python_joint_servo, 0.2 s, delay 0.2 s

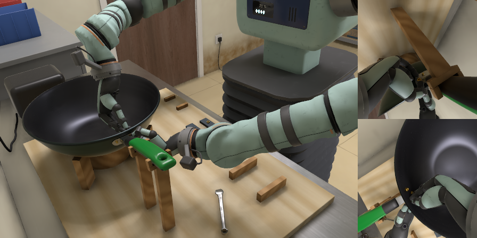R joints 72 36 -56 76 107 -83 152, 577 -18 1018, 1 89 -46, 26 -45 -86, 0, tips 11 39 103, 18 41 105, 3 40 104. L joints 71 44 -91 84 -110 -21 28, 578 -2 1005, 50 -75 44, -9 47 88, 6, tips 15 -26 91, 15 -53 91, 5 -36 62. Torso joints 300. Base. Camera 832 484 1397, -52 -65 -56, -75 66 -7
right.servo_j([1.255, 0.627, -0.974, 1.320, 1.872, -1.445, 2.660])
right.gripper.move(0.000)
right.move_thumb(0.011, 0.039, 0.103)
right.move_index(0.018, 0.041, 0.105)
right.move_middle(0.003, 0.040, 0.104)
left.servo_j([1.235, 0.761, -1.586, 1.471, -1.926, -0.366, 0.496])
left.gripper.move(0.006)
left.move_thumb(0.015, -0.026, 0.091)
left.move_index(0.015, -0.053, 0.091)
left.move_middle(0.005, -0.036, 0.062)
torso.move(0.300)
base.move(0.000, 0.000, 0.000)

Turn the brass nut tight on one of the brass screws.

right.servo_j([1.255, 0.622, -0.977, 1.315, 1.868, -1.444, 2.659])
right.move_thumb(0.014, 0.051, 0.098)
right.move_index(0.016, 0.032, 0.101)
right.move_middle(0.004, 0.038, 0.103)
left.servo_j([1.236, 0.755, -1.588, 1.464, -1.928, -0.369, 0.498])
left.gripper.move(0.000)
left.move_thumb(0.015, -0.027, 0.091)
left.move_index(0.016, -0.045, 0.092)
